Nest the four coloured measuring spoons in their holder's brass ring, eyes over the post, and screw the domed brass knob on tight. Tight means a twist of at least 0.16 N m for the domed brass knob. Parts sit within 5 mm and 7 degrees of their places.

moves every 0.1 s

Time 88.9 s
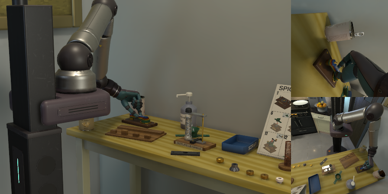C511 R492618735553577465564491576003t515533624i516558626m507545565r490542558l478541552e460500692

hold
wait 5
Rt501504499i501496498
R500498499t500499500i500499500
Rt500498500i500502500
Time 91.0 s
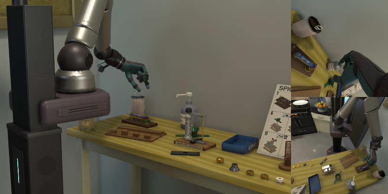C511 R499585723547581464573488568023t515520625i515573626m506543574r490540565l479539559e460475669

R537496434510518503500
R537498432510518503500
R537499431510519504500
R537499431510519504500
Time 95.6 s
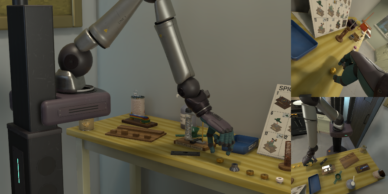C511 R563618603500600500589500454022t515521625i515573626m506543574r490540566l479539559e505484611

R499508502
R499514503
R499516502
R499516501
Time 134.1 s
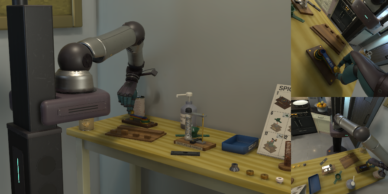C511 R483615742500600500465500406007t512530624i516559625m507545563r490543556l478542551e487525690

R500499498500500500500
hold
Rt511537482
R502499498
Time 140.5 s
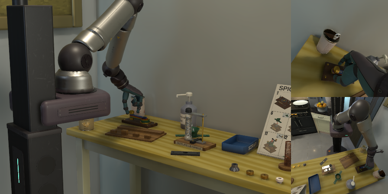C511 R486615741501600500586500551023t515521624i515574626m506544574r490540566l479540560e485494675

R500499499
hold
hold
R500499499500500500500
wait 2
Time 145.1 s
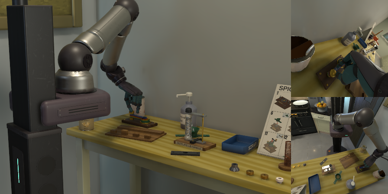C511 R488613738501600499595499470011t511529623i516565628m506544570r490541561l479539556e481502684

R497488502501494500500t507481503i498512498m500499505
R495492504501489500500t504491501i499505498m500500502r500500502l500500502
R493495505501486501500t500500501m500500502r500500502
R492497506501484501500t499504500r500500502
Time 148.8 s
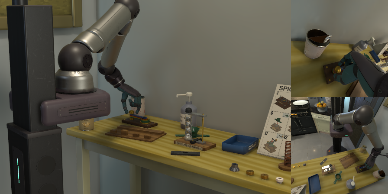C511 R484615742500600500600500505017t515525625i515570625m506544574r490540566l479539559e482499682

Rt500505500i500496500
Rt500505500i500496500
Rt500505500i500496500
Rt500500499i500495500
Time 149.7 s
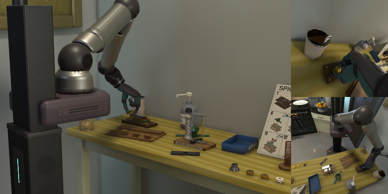C511 R484615742500600500600500505008t515530624i515563625m507544573r490540564l479539558e482499682

R500499499501504500500m500500497r500500497
R500499499500510500500i507466482m500500497r500500497l501500498
R500499499500516500500t504538482m500500497l501500498
R500499499500520500500m500500497r500500497l500500498
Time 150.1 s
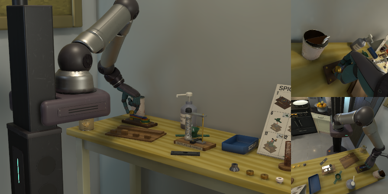C511 R484615742500600500600500495008t514531624i516563625m507544569r490540561l479539555e481500683

R500499498500522500500m500500497r500500497l500500498
R500499498500522500500
R500499498500522500500t508539482m500500497r500501498l500501498
R500499498500522500500
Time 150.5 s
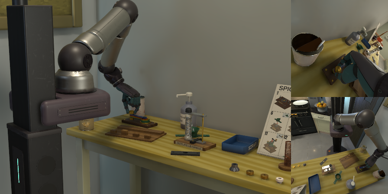C511 R484615742500600501596500471008t512531624i516563625m507544566r490540558l479540553e480503685

R500499498500522500500m500500497r500501498
R500499498500523500500
R500499498500523500500t509539481m500501498r499501499l500501499
R500499498500522500500
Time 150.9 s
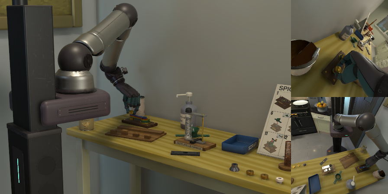C511 R484615742500600501586501449008t513530624i516563625m507545563r490541557l478541552e480507688

R500499498500522500500
R500499498500522500500i506467483r500502499l500501499
R500499498500522500500
R500499498500522500500
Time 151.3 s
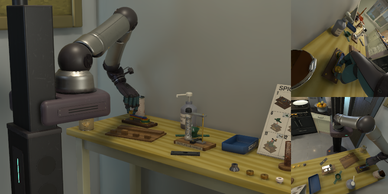C511 R484615742500600501572501430008t514530624i516562625m507545563r490543556l478542551e480511690

R500499499500519500500
hold
hold
hold
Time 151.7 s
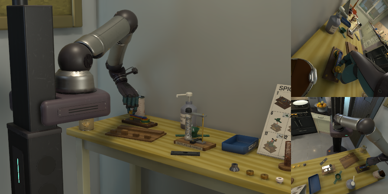C511 R484615742500600501561501421008t514530624i516563625m507545563r490543556l478542551e480513691

hold
R500499498500507500500
R500499498500514500500
R500499498500520500500
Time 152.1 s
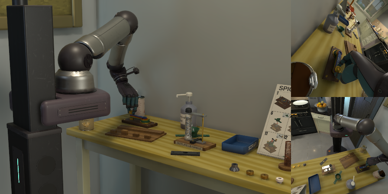C511 R484615742500600501555501416008t514530624i516562625m507545563r490543556l478542551e480514691

R500499498500522500500
R500499498500523500500
R500499498500523500500
R500499498500524500500
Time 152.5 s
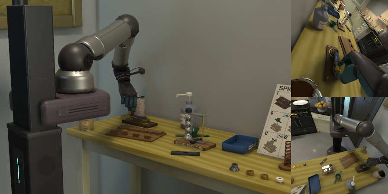C511 R484615742500600501533501406008t514530624i516562625m507545563r490543556l478542551e481518692

R500499498500524500500
R500499498500524500500
R500499498500523501500
R500499498500523501500t509539481
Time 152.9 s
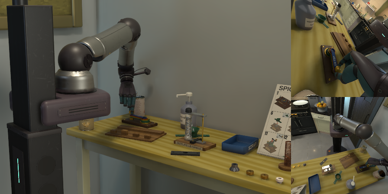C511 R484615742500600501509501400008t513530624i516562625m507545563r490543556l478542551e483521692

R500499498500523500500
R500499498500524500500
R500499498500523500500
R500499498500517500500
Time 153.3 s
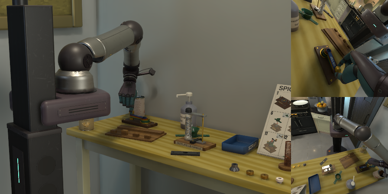C511 R484615742500600501484501401008t513530624i516562625m507545563r490543556l478542551e485524691

hold
hold
Rt511539481
hold
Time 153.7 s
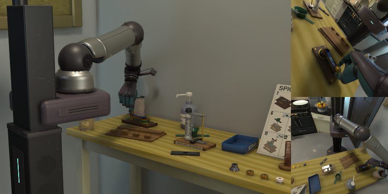C511 R484615742500600500479501402008t513530624i516562625m507545563r490543556l478542551e486525691

hold
Rt505521493i502482494
Rt499500500i500499500
Rt499498500i500502500
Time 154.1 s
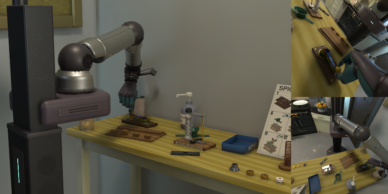C511 R484615742500600500479500402011t513528625i516563625m507545563r490543556l478542551e486525691

Rt500496500i501504500
Rt501492499i500509500m500499503r500499502l500499501
Rt502492499i499509500m500499506r500496504l501497503
Rt502496500i499504500r500499505l500499504
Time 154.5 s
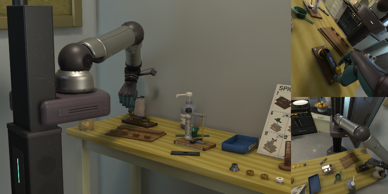C511 R484615742500600500479500402022t514521624i516572625m507544567r490541558l478540552e486525691

Rm499500506r500499503l501499503
Rt501502500m499500505r500501505l501499506
Rm500499505
hold
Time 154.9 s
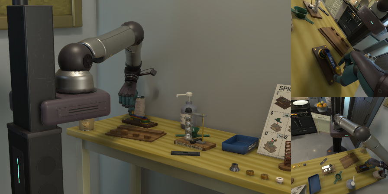C511 R484615742500600500479500402020t515522624i515572625m506543573r490541564l479539559e486525691

Rm500500502r500500502
hold
Rr500499501
Rr500499501
R500499499500496500500
R500499499501488500500
R500499499501481500500
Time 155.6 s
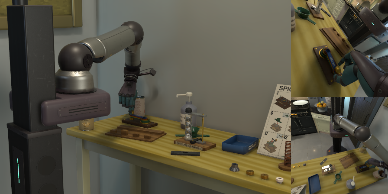C511 R484615742500600501485501401020t515522624i515571625m506543574r490540566l479539559e486524691

R500499498500476500500e489491504
R500499498500474500500
R499499499500473500500
R499499499500473500500
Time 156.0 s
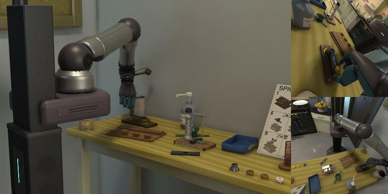C511 R484615742500600501512501401020t515522624i515571625m506543574r490540566l479539559e483521692

R500498499500473500500
R500498499500473499500
R500499498500473499500
R500499498500473499500
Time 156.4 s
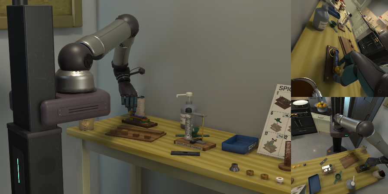C511 R484615742500600501540501409020t515522624i515571625m506543574r490540566l479539559e481518692

R500499498500474500500
R500499499500474500500
R500499499500474500500
R500499499500473500500
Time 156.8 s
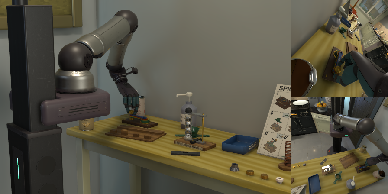C511 R484615742500600500565500424020t515522624i515571625m506543574r490540566l479539559e480513691

R500499498500473500500
R500499499501473500500
R500499499501473500500
R500499499501474500500
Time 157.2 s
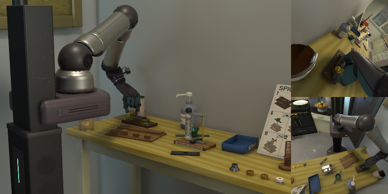C511 R484615742500600501584501446020t515522624i515571625m506543574r490540566l479539559e480509689

R500499499500474500500
R500499499500474500500
R500499499500473499500
R500499498500473499500
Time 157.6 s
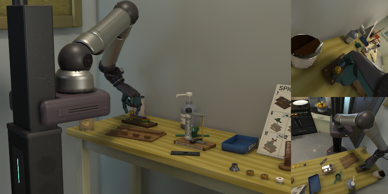C511 R484615742500600500596500471020t515522624i515571625m506543574r490540566l479539559e481505686

R499499498501473500500
R499499498500478500500
R500499499500485500500
R500499499500493500500
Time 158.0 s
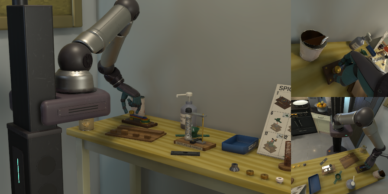C511 R484615742500600500600500494020t515522624i515571625m506543574r490540566l479539559e482501683

hold
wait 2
Rt500503500i500496500
hold
Rt500503500
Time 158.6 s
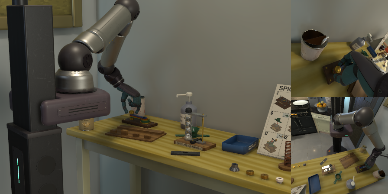C511 R484615742500600500600500495017t515524624i515569625m506543574r490540566l479539559e482501683

Rt500503500i500496500
hold
Rt500503500i500496500
Ri500496500
Rt500503500i500496500
Rt500504499i500495498
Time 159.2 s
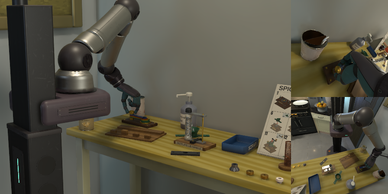C511 R484615742500600500600500495010t515528624i515564625m506544574r490540566l479539559e482501683

Rt502519494i503481493m500500497r500500498l500501498
Rt504532487i506469485r500500497l500500497
Rt504536484i507466483m500500497l501500497
R500499499500503500500i507466482m500500497r500500497l501501497
R500499499500510500500m500500497r500500497l501501498
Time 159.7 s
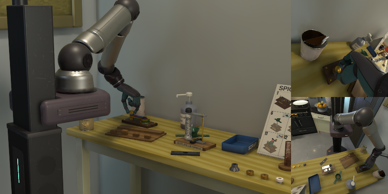C511 R484615742500600500600500493008t515530624i515562625m506544570r490540562l479540555e482501683

R500499499500516500500m500500497l500500498
R499499499500520500500t504535484m500500497r500500497l500500498
R499499498500522500500
R499499498500522500500i507466483m500500497r500501497l500501498
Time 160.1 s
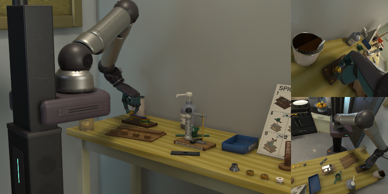C511 R484615742500600501596500473008t512530623i516562624m506544567r490540559l479540553e481503685

R499499498500522500500
R499499498500522500500t509535484m500500497
R499499497500522500500r499501499l500501499
R499499497500523500500
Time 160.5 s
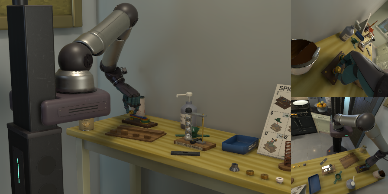C511 R484615742500600501587500451008t512530623i516562625m506544564r490541557l478541552e480507687

R499499498500520500500m500501499r499501499
R499499498500516501500
R499499498500512501500t510536483m500501499r500501499
R499499498500509500500
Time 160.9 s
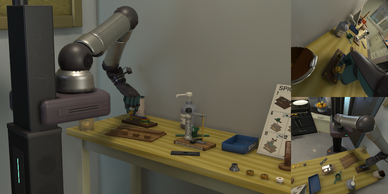C511 R484615742500600501578501437008t511530623i516562625m506545563r490542556l478541551e480510689

R499499498500508500500
R499499498500508500500
R499499498500508500500
R499499498500508500500t511536483i506467483
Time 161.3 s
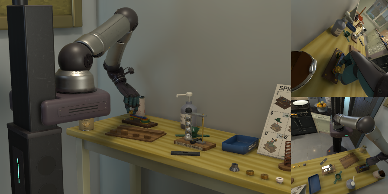C511 R484615742500600501572500431008t511530623i516562625m506545563r490542556l478541551e480511690

R499499498500507500500
R499499498500507500500
R499499498500507501500t513536483
R499499498500508500500
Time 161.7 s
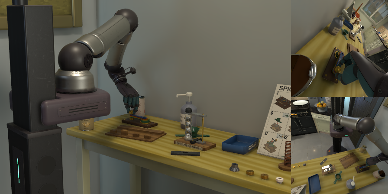C511 R484615742500600501567500426008t512530623i517562625m506545563r490542556l478541551e480512690

R499499498500508500500
R499499499500508500500
R500499499500508500500
R500499499500508500500
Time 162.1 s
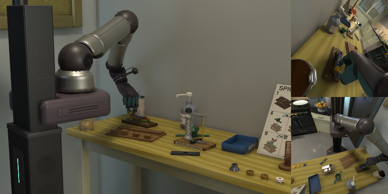C511 R484615742500600500560500420008t513530624i517562625m506545563r490542556l478541551e480514691

R500499499501508500500
R500499499500500500500
hold
hold
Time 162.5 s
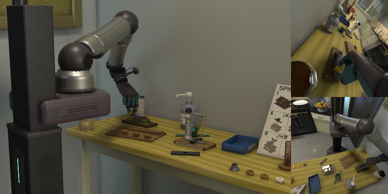C511 R484615742500600500559500420008t513530624i517562625m506545563r490542556l478541551e481514691

Rt513537482
hold
hold
R500499499500504500500
R500499499500510500500
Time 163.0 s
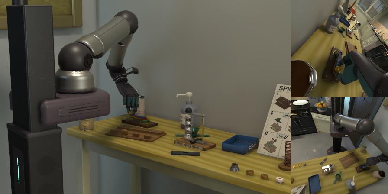C511 R484615742500600500559500419008t514530624i517562625m506545563r490542556l478541551e480514691

R500499499500516500500
R500499499500520500500
R500499499501521500500t513537482i506468484
R500499499501521500500
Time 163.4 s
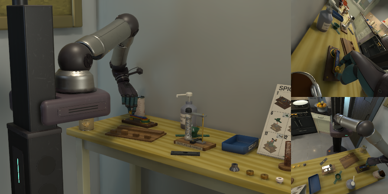C511 R484615742500600500542500409009t514530624i516562625m506545563r490542556l478541551e481517691

R500499499500521500500
R499499499500521500500
R499499499500517500500
hold
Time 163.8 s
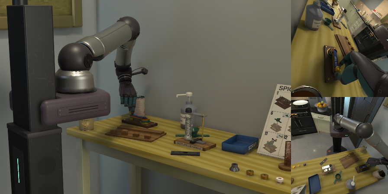C511 R484615742501600500523500403009t514530624i515562625m506545563r490542556l478541551e482520692

hold
hold
hold
Rt510527490i504477491
Rt503508498i501493498
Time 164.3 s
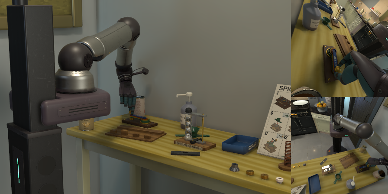C511 R484615742500600500521500402009t515530624i515563625m506545563r490542556l478541551e482520692

Rt500499500i500501500
Rt499496500i500503500
R502499498500501500500t499493500i500505500m500500501r500500501
R501499498t500493500i500506500m500500502r500499504l500499504
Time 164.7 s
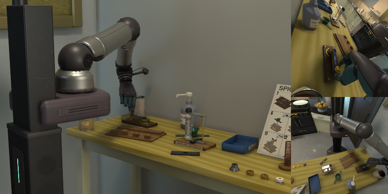C511 R484615742500600500520500402016t514525624i515567625m506545563r490542557l478541551e482521692

Rt501496500m500498507l500499503
Ri500502500m500498508r500497504l501497504
Rt501501500m500499508r500499505l501499504
Rm500500505l501499504
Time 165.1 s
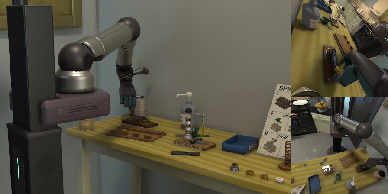C511 R484615742500600500520500402019t515523624i515571625m506543572r490540563l479539557e483521692

Rr500501503
Rr500500502l500500502
Rm500500501r500500502
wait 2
R500495499t500491500i500509500
R500489499
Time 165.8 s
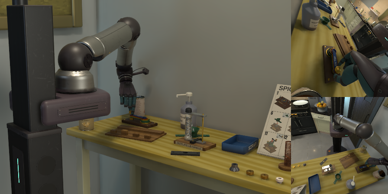C511 R484615742500600500520500402020t515522624i515572625m507543574r490540566l479539559e483521692

R499479498
R499472496
R497468491
R495468486
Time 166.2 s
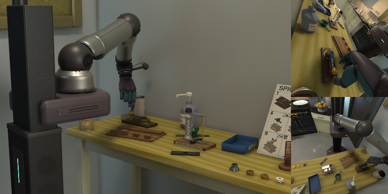C511 R484608741500600500520500402032t515514624i515579625m507543574r490540566l479539559e483516690

R492471480
R491474476
R491480478
R493485482
